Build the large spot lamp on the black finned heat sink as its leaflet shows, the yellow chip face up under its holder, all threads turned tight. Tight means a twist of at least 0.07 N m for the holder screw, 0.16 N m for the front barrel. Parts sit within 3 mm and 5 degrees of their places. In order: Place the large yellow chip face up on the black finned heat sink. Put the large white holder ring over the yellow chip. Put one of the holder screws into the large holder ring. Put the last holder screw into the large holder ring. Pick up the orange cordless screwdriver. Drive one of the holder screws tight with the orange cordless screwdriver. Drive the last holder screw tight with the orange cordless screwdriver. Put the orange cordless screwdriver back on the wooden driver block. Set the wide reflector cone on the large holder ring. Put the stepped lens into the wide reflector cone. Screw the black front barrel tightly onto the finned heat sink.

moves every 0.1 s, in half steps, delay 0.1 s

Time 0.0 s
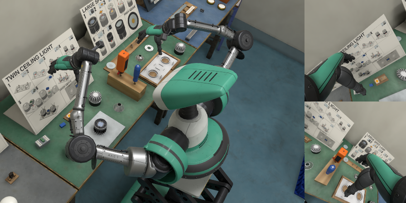C550 R544777562500600500415500553096t515488623i521606624m504606625r487607622l472604602e646753564 L460777500500600500586500448096t515512623i521394624m504394625r487393622l472396602e483768411

hold
R502494499 L502492499
R503480498e505478494 L503478498501500502500e501502509
R503464498501500502500e512454489 L503462498e505494514
R505448496e514434485 L505448496e510480517
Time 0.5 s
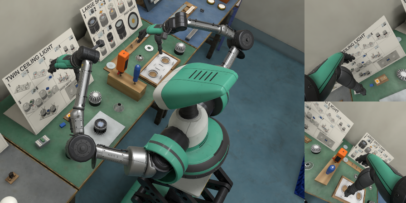C550 R544774562500600500415500553096t515488623i521606624m504606625r487607622l472604602e646752564 L460774500500600500586500448096t515512623i521394624m504394625r487393622l472396602e483768412

R505444496e511430485 L505442496e513472518
R502446499e507434485 L502446499e513470515
R498454501e506440488 L498456501e514470512
R498460501e507444490 L498462501e513470508
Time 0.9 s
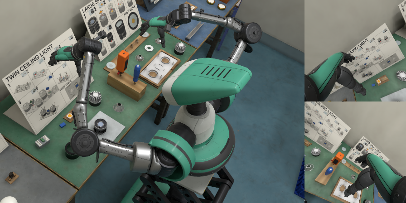C550 R545763561499600501415499553096t515488623i521606624m504606625r487607622l472604602e648738560 L461762500500600500586500448096t515512623i521394624m504394625r487393622l472396602e485763415

R500460500e507444490 L498460501e513468508
R500460500e506444491 L500460500e513468508
R500460500e504444492 L500460500e513468508
R498458501e504444492 L499460498e513468508
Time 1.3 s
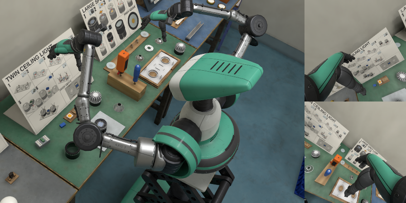C550 R545754561499600501415499553096t515488623i521606624m504606625r487607622l472604602e649726558 L460754500500600500586500448096t515512623i521394624m504394625r487393622l472396602e488756417

R498460501e504446492 L498462501e513468508
R498460501e503446493 L497464502e514472512
R498468501e501448494 L497468502e514476512
R498478501500500500500e500456497 L498480501e511486512
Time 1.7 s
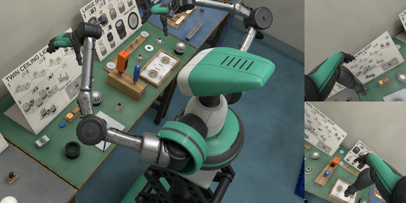C550 R545746562499600501415499553096t515488623i521606624m504606625r487607622l472604602e650715557 L460746500500600500585500448096t515512623i521394624m504394625r487393622l472396602e491750419

R498494501 L497494500499500498500e507502510
L498502501
hold
R498496501500500500500
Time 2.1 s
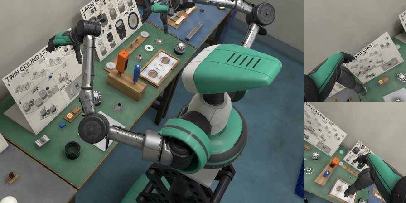C550 R544745562500600501415499553096t515488623i521606624m504606625r487607622l472604602e650709556 L460745500501600500585499448096t515512623i521394624m504394625r487393622l472396602e493749421

hold
hold
R503496500498500501500
R506498508497502502500
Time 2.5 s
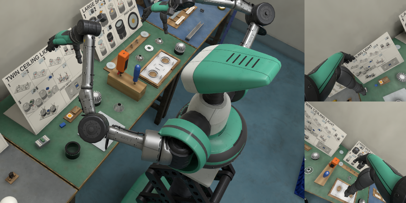C550 R544745562500600501415500553096t515488623i521606624m504606625r487607622l472604602e650709556 L460745500501600500585499448096t515512623i521394624m504394625r487393622l472396602e492749421

R513500518495506504500
R519502526496508505500e522522504
R522504531493508507500e526530506
R525508534491508509500e529540509
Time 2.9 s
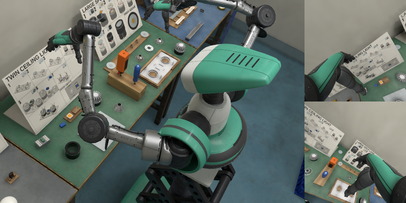C550 R547745566497600498417498556096t515488623i521606624m504606625r487607622l472604602e652713557 L459745500501600500585499448096t515512623i521394624m504394625r487393622l472396602e492749421

R524514537489508508500e527552513
R520520535487508509500e525560514
R513526528484506512500e520570518
R504532516484502512500
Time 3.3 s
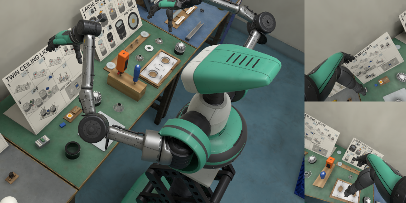C550 R551749573489599489421498561096t515488623i521606624m504606625r487607622l472604602e658723560 L460745500501600500585499448096t515512623i521394624m504394625r487393622l472396602e492749421

R494538505483496510500e498580524
R480540490484492509500e484580526
R464540474484488509500e467576529
R450538457487482507500e452572530 Le500502500
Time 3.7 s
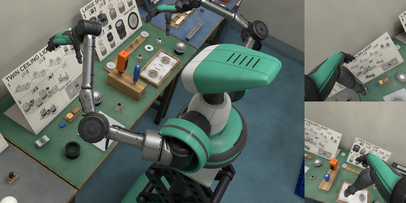C550 R549756572482596477419499558096t515488623i521606624m504606625r487607622l472604602e658739565 L460745500501600500585499448096t515512623i521394624m504394625r487393622l472396602e492749421

R441534442491476504500e441566531
R432522426496472505500e424550528
R431520412500470503500e419536524
R433512403506468501500e409522521
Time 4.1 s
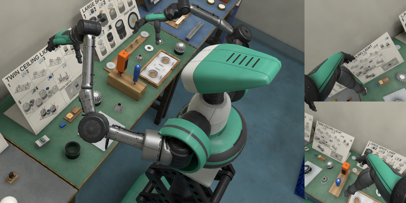C550 R536763559484593468410499543096t515488623i521606624m504606625r487607622l472604602e646752571 L460745500501600500585499448096t515512623i521394624m504394625r487393622l472396602e492749422

R436508398510466500500e408506517
R442508399514466499500e409492511
R451504402519468499500e412478504
R462506409522472496500e422472502
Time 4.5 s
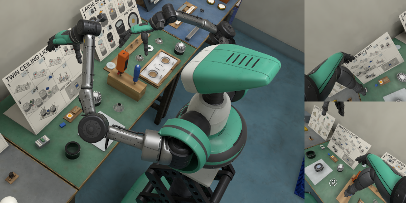C550 R523765539492596473402498520096t515488623i521606624m504606625r487607622l472604602e627754574 L459745500501600500585499448096t515512623i521394624m504394625r487393622l472396602e492749422

R471506419523474498500e430466496
R479508429523478498500e442466495
R483506443522480499500e449462490
R489508454520484498500e460468492
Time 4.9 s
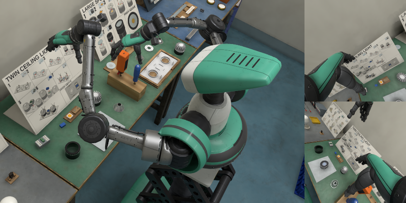C550 R517767524498599488400498503096t515488623i521606624m504606625r487607622l472604602e611748574 L459745500501600500585499448096t515512623i521394624m504394625r487393622l472396602e493749421

R493506466516488498500e469470491
R495506476512492499500e477478492
R497502485507496500500
hold
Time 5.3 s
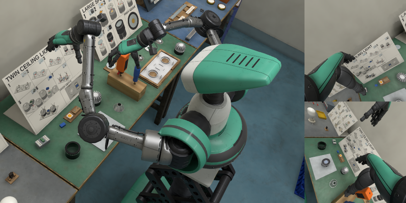C550 R515768518500600499400500494096t515488623i521606624m504606625r487607622l472604602e604742572 L459745500501600500585499448096t515512623i521394624m504394625r487393622l472396602e492749422

hold
hold
R502498499500498500500
Lm500503500
R500500500 Li498500500m500520498r500513502l500503502
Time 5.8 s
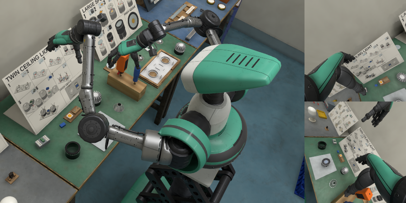C550 R515768517500600500400500494096t515488623i521606624m504606625r487607622l472604602e603741572 L460745500501600500585499448096t515512623i521394624m504394625r487393622l472396602e492749422

Li496500500m500547483r500540494l502524507
Li495500500m502555459r502561468l506556494
Lm502538455r503550450l507560465
Li498500500m502514468r502523457l504536454
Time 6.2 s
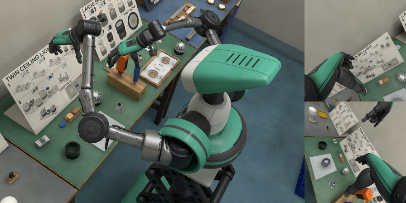C550 R515768517500600500400500493096t515488623i521606624m504606625r487607622l472604602e603741572 L459745500501600500585499448079t515512623i517394624m504442606r487437613l474425609e492749422

Ll501509466
Lr500500494l500499489
Lr500500498l501500498
Lr500500498l501500498
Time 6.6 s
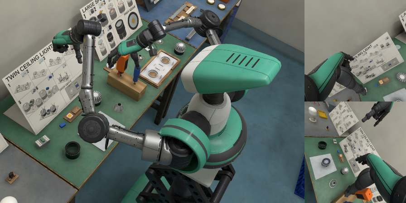C550 R515768517500600500400500493096t515488623i521606624m504606625r487607622l472604602e603741572 L459745500501600500585499448072t515512623i515394624m506456575r490460570l479462563e492749422

Ri501500500r500487501l500497502 Lr500500498l500499497
Ri502500500m501500500r500460494l502476507 Lr500500498
Ri502500500m502500500r502439468l506444494 Lr500500498
Rm502500500r503450451l507440465
Rr502477458l504464454
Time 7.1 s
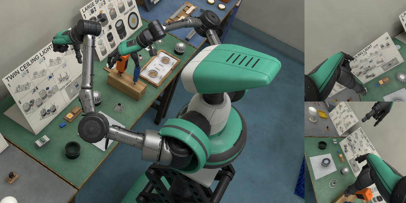C550 R515768517500600500400500493096t515488623i523605624m505606625r488551602l476560604e603741572 L459745500501600500585499448072t515512623i515394624m506456575r490460567l478461560e492749422

Rr501496479l501492468
Rl500501486
Rt500501500i500497501m500499500r500500494l501501494 Lt500499500i500501500
R494506502497504502500t500506501i500492501m500493500 L502510499t500494502i500506502
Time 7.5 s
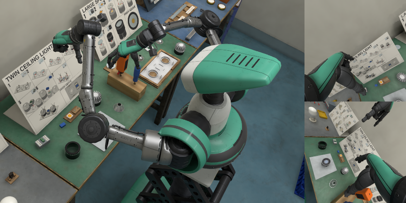C550 R515768517500600500400500493096t515488623i523605624m506606625r490540570l478539562e603741572 L459745500501600500585499448072t515512623i515395624m506456575r490460567l478461560e492749422

R482514506492508506500t500511501m500488500 L502528499t500489501i500511501
R465532513484514512500t500508501i501495500m500495500 L500556497t500486500i500515498
R447548519474522519500t500505500i501496500m500495500 L500582497t500489498i500512496
R441566518466528522500t500505501 L502600496t500491493i500510489
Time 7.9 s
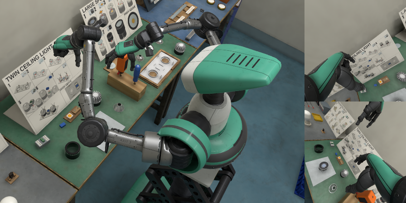C550 R510773519494600492400494501084t515498624i524597625m506597625r490540566l479539559e604744572 L460752500501600500585499448051t515499624i515410624m506456574r490460567l478461560e492753420

R444576511462530522500t500501500i500499500m500499500 L504610495t500489486i500511484
R459586498458530520500i500499500m500499500 L504614495t501490485i501510487
R475596486455530520500 L504614495501500502500t501490489i501510494e511554460
R490602475455530520500 L504614495t500495495i500503499e514550461
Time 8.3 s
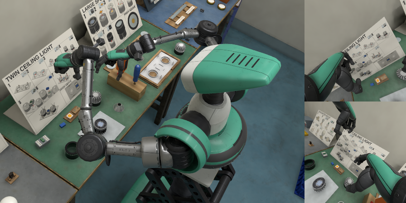C550 R499789519476592469405483525080t515500624i524594625m506595625r490540566l479539559e607755573 L460775499501600500585499448030t516485610i516424608m506456574r490460567l478461560e493766413

R498604470454528518500 L504614495t500497498i501504500e516548464
R512598462452526515500 L504616495t500495500i500502500
R527590456451524513500 L504616495t500497500i500501500
R541582448449522512500 L505614496t500496499i500504498m500500499r500499498l501500499
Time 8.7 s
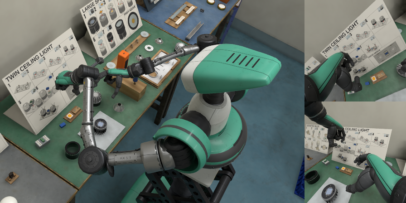C550 R499809512458575448413484548080t515499624i524594625m506595625r490540566l479539559e612772570 L461799498500600500585500448022t516479607i517429608m506456574r490460567l478461560e496776405

R552574445451520511500e564588459 L504612495t500500499i500501500m500501500r500500499l501500500
R547566449457516509500e558578453 L502608496t500499499i500503499
R533560454466512505500e545568450 L502602496t501500501i500498501
R517550466478508504500e526552457 L500580497500502500500
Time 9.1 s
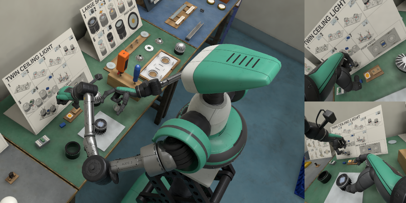C550 R508823501446552434421496561080t515499624i524594625m506595625r490540566l479539559e624790562 L462822497500600500585500448018t516477606i517431607m506457574r490460566l479461559e501785401

R504536478e511534470 L502554499m500499500
R497518490 L500528500
R498506497500500500500 L500510500
hold
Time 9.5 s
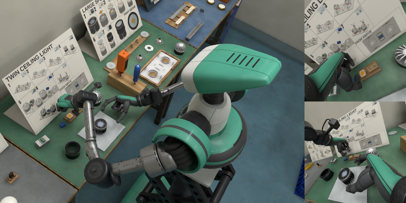C550 R508829497444547432423499563080t515499624i524594625m506595625r490540566l479539559e627797556 L462832497500600500585500447020t517477607i517429608m506456574r490460566l479461560e503788400

hold
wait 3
L500508500
L501520502
L503534500
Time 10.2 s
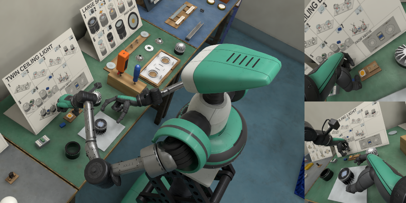C550 R509829497444547432423499563080t515499624i524594625m506595625r490540566l479539559e627798556 L462832497500600500585500447020t517477607i517429608m506456574r490460566l479461560e503788400

L500540500
L500540500
L500534500
L500524500
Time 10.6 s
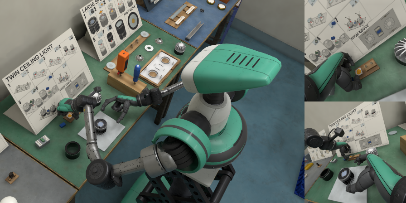C550 R509829497444547432423499563080t515499624i524594625m506595625r490540566l479539559e627798556 L462840497500600500585500447020t517477607i517429608m506456574r490460566l479461560e505791401

L500512500
L500506500
hold
hold
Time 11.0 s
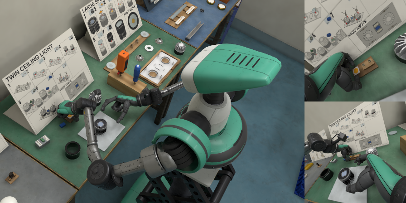C550 R509829497444547432423499563080t515499624i524594625m506595625r490540566l479539559e627798556 L462844497500600500585500447020t517477607i517429608m506456574r490460566l479461560e506792401

hold
Lt500494499i500505500
hold
Li500505500
Li501505500
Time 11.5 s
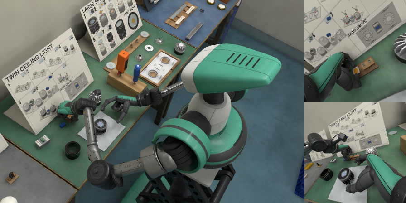C550 R509829497444547432423499563080t515499624i524594625m506595625r490540566l479539559e627798556 L462844497500600500585500447013t517472606i517433608m506456574r490460566l479461560e506792401

Li501505500
Lt500499500i500505500
Lt500501500i500501499
Lm500500498r500499498l500500499
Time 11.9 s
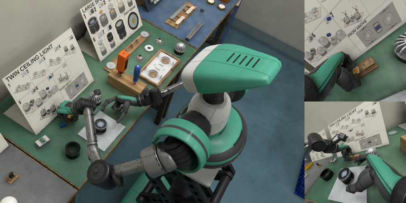C550 R509829497444547432423499563080t515499624i524594625m506595625r490540566l479539559e627798556 L462844497500600500585500447010t517472606i518437608m506456574r490460566l479461560e506792401

Lm500500497l500500498
Lt500498500i500502500r500499498l500500498
Lm500500498r500500498l500500498
hold
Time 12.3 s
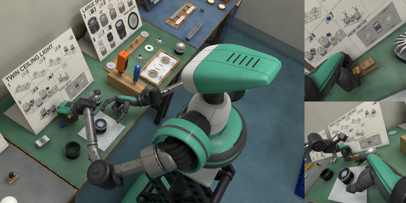C550 R509829497444547432423499563080t515499624i524594625m506595625r490540566l479539559e627798556 L462844497500600500585500447010t517472607i518437608m506456572r490459564l479460558e506792401

hold
L500496500
L500490500
L500482500
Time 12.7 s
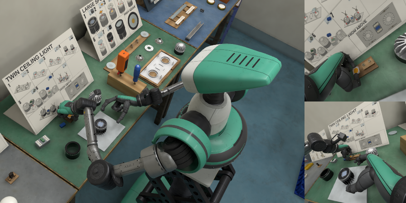C550 R509829497444547432423499563080t515499624i524594625m506595625r490540566l479539559e627798556 L462843497500600500585500447010t517471607i518437608m506456571r490460563l478460557e506792401

L498476501501502502500e490488497
L493466507501510502500
L484458516500518500500
L479452522500532500500
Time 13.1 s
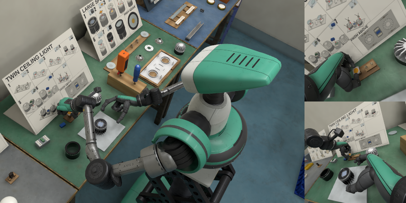C550 R509829497444547432423499563080t515499624i524594625m506595625r490540566l479539559e627798556 L461838498499600501582501443010t517471607i518437608m506456571r490460563l478460557e504790400

L482450526500544500500
L505458514500552500500
L536470501500556500500
L569486482500558500500
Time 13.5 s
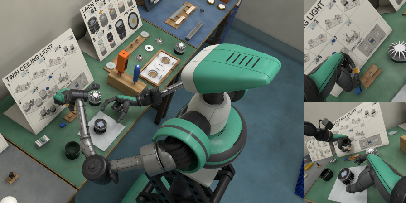C550 R508829497444547432423499563080t515499624i524594625m506595625r490540566l479539559e627798556 L460829502500600500561500421009t517471607i518437608m506456571r490460563l478460557e501785402

L588494468500560500500
L598500459500560500500
L599502456499560498500
L595504454499558498500i500503499e509482444
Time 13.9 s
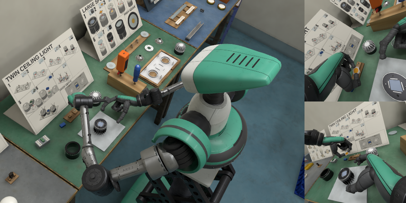C550 R509829497444547432423499563080t515499624i524594625m506595625r490540566l479539559e627798556 L477827495499600501523501403009t517471607i518438608m506456571r490460563l478460557e502783391

L590504454499556498500
L578508461500548497500
L562516470499538496500
L538518480499522498500
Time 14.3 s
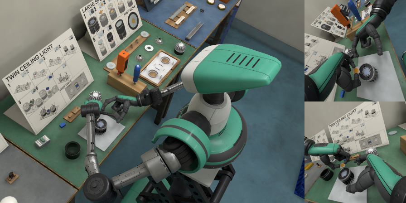C550 R509829497444547432423499563080t515499624i524594625m506595625r490540566l479539559e627798556 L494828487499600501487501401009t517471607i518438608m506456571r490460563l478460557e504780381

L519518489499512498500
L508510497499504498500
hold
hold
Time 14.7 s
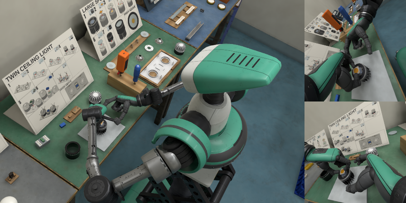C550 R509829497444547432423499563080t515499624i524594625m506595625r490540566l479539559e627798556 L498831485500600501480501402009t517471607i518438608m506456571r490460563l478460557e505781379

hold
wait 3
L499504498500492500500
L500508497500484500500
L500510497500486500500
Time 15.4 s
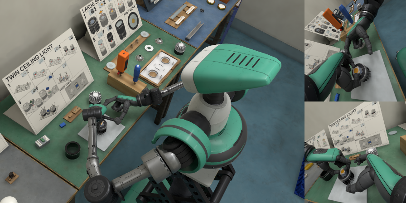C550 R509829497444547432423499563080t515499624i524594625m506595625r490540566l479539559e627798556 L497832485500600500483500401009t517471607i518438608m506456571r490460563l478460557e505781379

L502510499500492500500
hold
hold
hold
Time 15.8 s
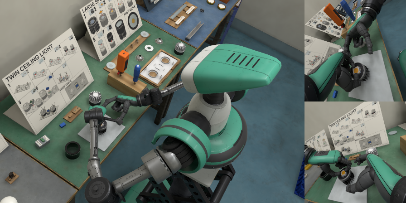C550 R509829497444547432423499563080t515499624i524594625m506595625r490540566l479539559e627798556 L497833485500600500488500401009t517471607i518438608m506456571r490460563l478460557e506781378

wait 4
L502500499
L502502499
L502504499
hold
hold
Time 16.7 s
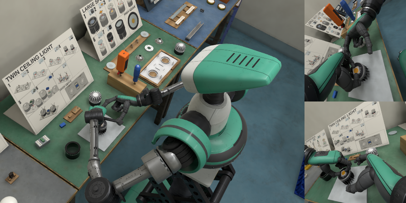C550 R509829497444547432423499563080t515499624i524594625m506595625r490540566l479539559e627798556 L498834485500600500488500401009t517471607i518438608m506456571r490460563l478460557e506781378

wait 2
L500500500i500501499
Lt500501500i500501500
Li500499500
Lt500502500i500498500
Lt500503500i500497500
